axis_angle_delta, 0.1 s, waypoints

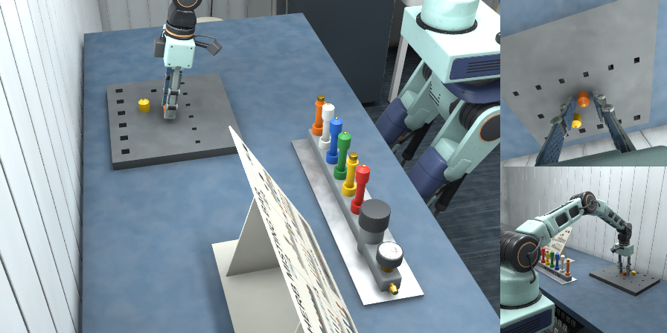R 745 81 49, 21 0 -98, -1 100 0, 40. Base. Camera 794 1314 834, -15 -77 -62, -98 20 -1

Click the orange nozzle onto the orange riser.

position: 0.0 0.0 0.0; rotation: -0.93 0.37 -0.02 0.2; gripper: 0.0
base: 0.1 0.0 0.0
